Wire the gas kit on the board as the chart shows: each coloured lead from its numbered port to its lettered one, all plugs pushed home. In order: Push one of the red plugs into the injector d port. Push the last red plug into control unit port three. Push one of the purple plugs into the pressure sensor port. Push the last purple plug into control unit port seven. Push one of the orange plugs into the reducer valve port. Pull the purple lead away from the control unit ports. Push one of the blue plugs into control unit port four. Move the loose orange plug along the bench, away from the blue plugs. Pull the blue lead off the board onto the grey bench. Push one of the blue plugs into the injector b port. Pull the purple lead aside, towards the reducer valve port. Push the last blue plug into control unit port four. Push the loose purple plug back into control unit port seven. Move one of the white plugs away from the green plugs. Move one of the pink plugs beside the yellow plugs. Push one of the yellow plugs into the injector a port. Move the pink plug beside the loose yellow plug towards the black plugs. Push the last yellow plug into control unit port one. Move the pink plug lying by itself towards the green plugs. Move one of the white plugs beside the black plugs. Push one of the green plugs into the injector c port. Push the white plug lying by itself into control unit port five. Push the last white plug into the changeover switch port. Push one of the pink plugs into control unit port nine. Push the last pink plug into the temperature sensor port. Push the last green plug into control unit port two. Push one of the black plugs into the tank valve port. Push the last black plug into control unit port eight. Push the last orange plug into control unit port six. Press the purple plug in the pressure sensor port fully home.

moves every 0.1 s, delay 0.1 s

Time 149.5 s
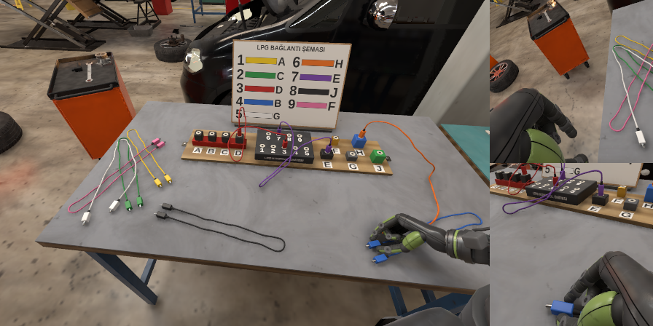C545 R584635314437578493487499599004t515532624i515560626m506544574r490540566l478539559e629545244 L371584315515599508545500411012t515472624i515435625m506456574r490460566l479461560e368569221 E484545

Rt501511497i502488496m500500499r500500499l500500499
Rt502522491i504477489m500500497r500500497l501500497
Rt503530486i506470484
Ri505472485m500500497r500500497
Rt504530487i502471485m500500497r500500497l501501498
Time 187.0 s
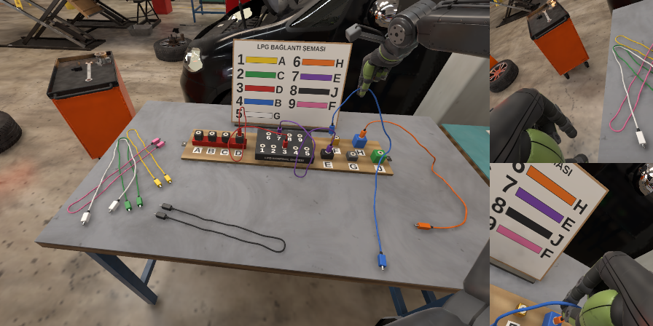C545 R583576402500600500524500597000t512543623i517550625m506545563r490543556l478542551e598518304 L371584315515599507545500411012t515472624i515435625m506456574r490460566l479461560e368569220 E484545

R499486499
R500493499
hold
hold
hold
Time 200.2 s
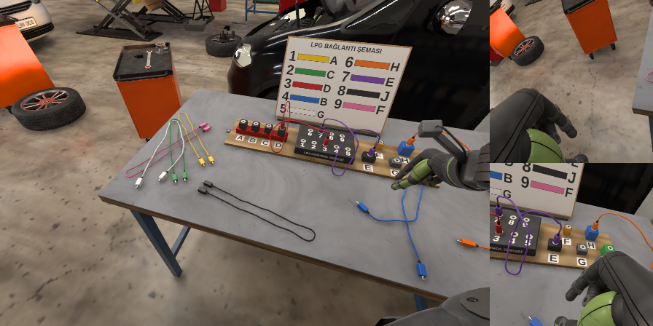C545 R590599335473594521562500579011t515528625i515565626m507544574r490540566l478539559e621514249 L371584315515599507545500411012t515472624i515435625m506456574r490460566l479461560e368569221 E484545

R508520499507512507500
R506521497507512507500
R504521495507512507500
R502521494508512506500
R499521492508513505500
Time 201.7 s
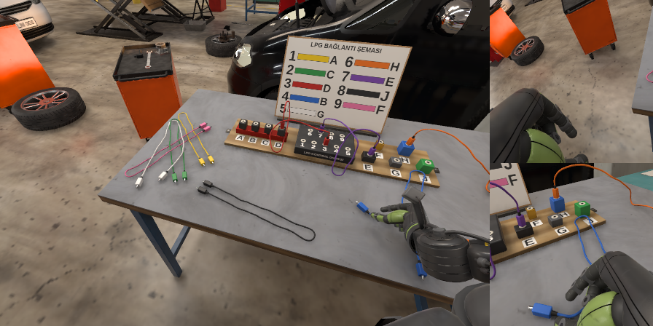C545 R589627331470577556588500547011t515528625i515565626m507544574r490540566l478539559e629544258 L371584315515599508545500411012t515472624i515435625m506456574r490460566l479461560e368569221 E484545

R492512520501495501500
R492512518501496500500
R494509510
R496508506
R497507505e499509506 Le500499500
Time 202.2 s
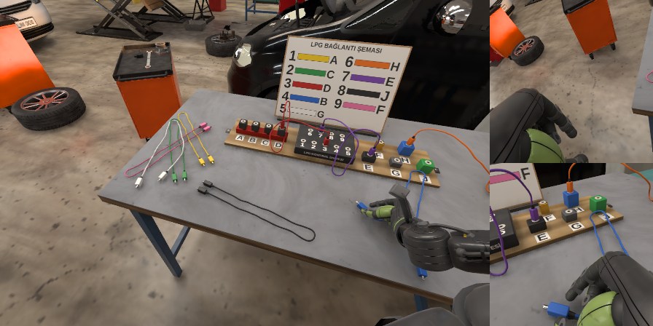C545 R586632337466576555586500552011t515528625i515565626m507544574r490540566l478539559e629549265 L371584315515599507545500411012t515472624i515435625m506456574r490460566l479461560e368569220 E484545

R498505504e500507504
R498502502e500503503
Re500501502
hold
R500500500t499499500
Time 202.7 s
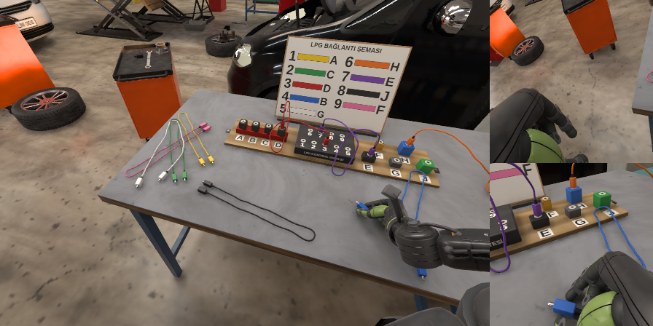C545 R585634339467576555586500552011t516529625i515565626m507544574r490540566l478539559e628552268 L371584315515599507545500411012t515472624i515435625m506456574r490460566l479461560e368569221 E484545

Rt499506500i500494500
hold
Ri501493500
Rt499507499i501493499
Rt499504499i500497499
Rt500515495i502487495m500500498r500500499l501500499
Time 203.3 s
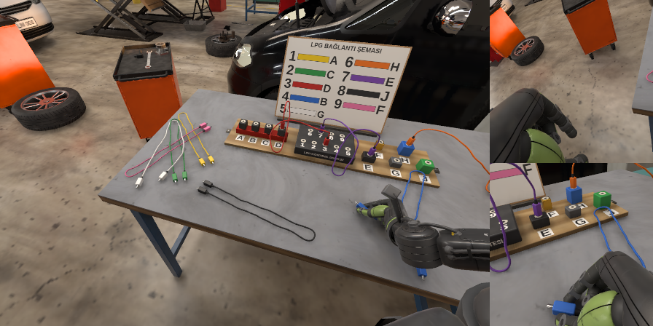C545 R585634339466576555586500552004t516533625i516559626m507544574r490540566l478539559e628552268 L371584315515599508545500411012t515472624i515435625m506456574r490460566l479461560e368569221 E484545

Rt502526490i504477490m500500497r500500497l501500497
Rt502528488i505474488
Rt501520493i503482493m500500497r500500497
Rt501514495i500486495m500500497r500500497l500500498
Rm500500497l500500498
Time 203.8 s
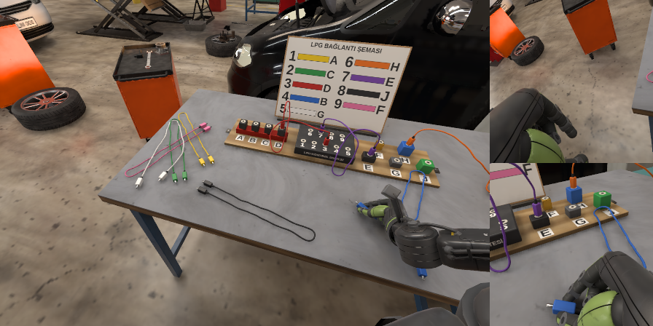C545 R585634339467576555586500552001t516535625i518558626m507544570r490540563l479539557e628552268 L371584315515599507545500411012t515472624i515435625m506456574r490460566l479461560e368569221 E484545

Rm500500497r500500497l500500498
Rm500500497r500500497l500501498
R500496500
R501489501m500500497r500501497l500501498
R501479502499498499500
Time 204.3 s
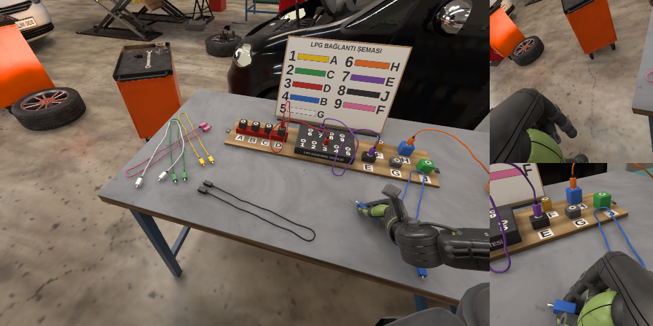C545 R585633339467576555586500552002t516535624i516558626m507544566r490540559l479540553e628552267 L371584315515599507545500411012t515472624i515435625m506456574r490460566l479461560e368569221 E484545

R501469502497495498500
R498463503494492496500m500501498r499501499l500501499e504491470
R493464504492488494500e502492477
R484470506491485493500r499501499l500501499
R477481508491484492500t502518494i503483493r500502499
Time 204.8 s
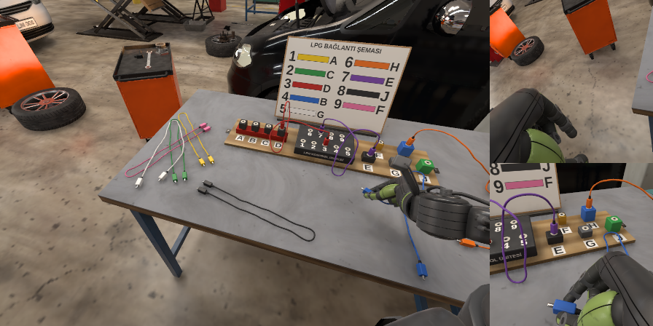C545 R583617341465584542577500564002t516535624i516558626m507545563r490542556l478542552e630547256 L371584315515599508545500411012t515472624i515435625m506456574r490460566l479461560e368569221 E484545

R472486511492485491500t501514495i502486494
R471489512492485491500
R471490513493485491500
R471490513493485490500i502486495
R471491513494485489500
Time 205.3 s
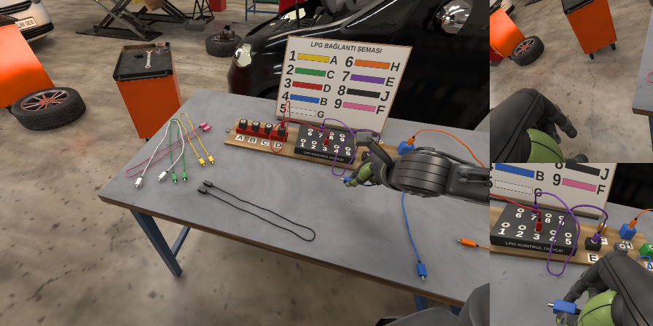C545 R568611346471594519556500583002t516534624i516558625m507545563r490543556l478542551e628550268 L371584315515599507545500411012t515472624i515435625m506456574r490460566l479461560e368569221 E484545

R471491514495485489500
R472491515495485489500
R472491516496485488500
R472492516497485488500
R473493516498485488500e476504536
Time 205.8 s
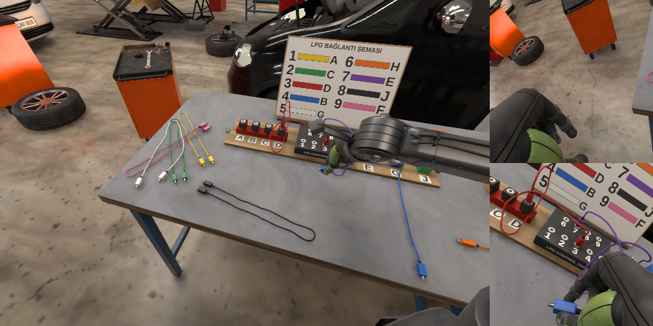C545 R553606354489599504530499595002t516535624i516558625m507545563r490543556l478542551e620556289 L371584315515599507545500411012t515472624i515435625m506456574r490460566l479461560e368569220 E484545

R473493517498485488500e475501534
R473494518499485488500e474500532
R474494519500485489500
R474495520501485488500
R474495521502485488500
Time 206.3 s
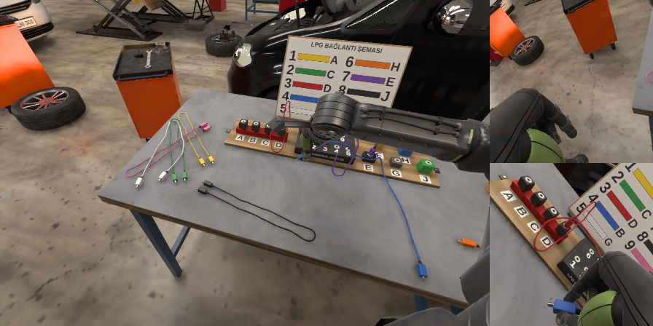C545 R540604364511599501501499600002t516535624i516558625m507545563r490543556l478542551e606557307 L371584315515599507545500411012t515472624i515435625m506456574r490460566l479461560e368569220 E484545

R475495521502486488500t502517494i503483493
R475496522503486488500t503520493i504480492
R475496523504485488500t503523491i505477490
R477497523504485489500t503526489i504474488e475494515
R477497524504485489500t503529488i504472486
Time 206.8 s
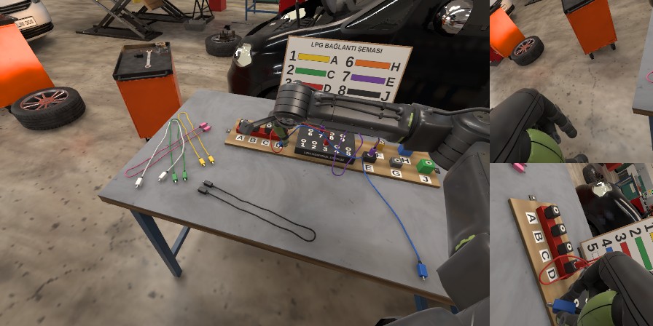C545 R526602377532594512473497596002t516535624i516558625m507545563r490543556l478542551e591556319 L371584315515599507545500411012t515472624i515435625m506456574r490460566l479461560e368569220 E484545

R477497525506485489500t503530486i506471485
R478499525506484490500
R478499527507484490500
R479499528508485491500
R479499528508485491500
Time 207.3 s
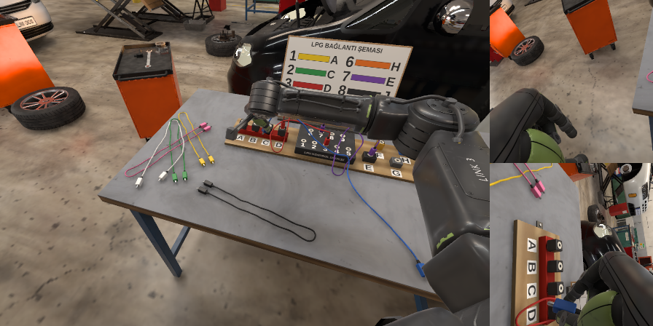C545 R514601393545583532446497584001t517536624i516558625m507545563r490543556l478542551e577555325 L371584315515599507545500411012t515472624i515435625m506456574r490460566l479461560e368569220 E484545

R480500529508485491500
R482502529509485492500e480500505
R485504530510484493500
R492507529510484494500
R503514526510486494500
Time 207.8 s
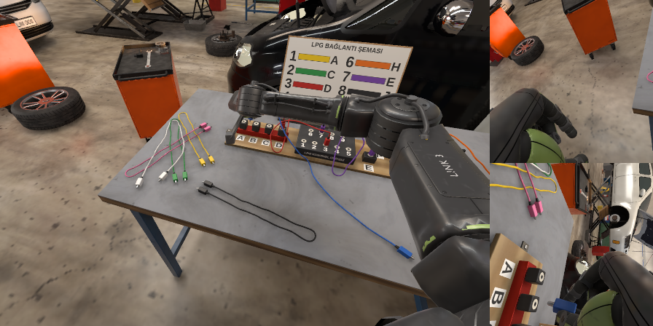C545 R504602410545569557424496565001t517536624i516558625m507545563r490543556l478542551e566555328 L372584315515599507545500411012t515472624i515435625m506456574r490460566l479461560e369569220 E484545

R510518524508489496500
R514519522504493498500
R513517518502497500500
R509512512
R506506506t502526489i505473487
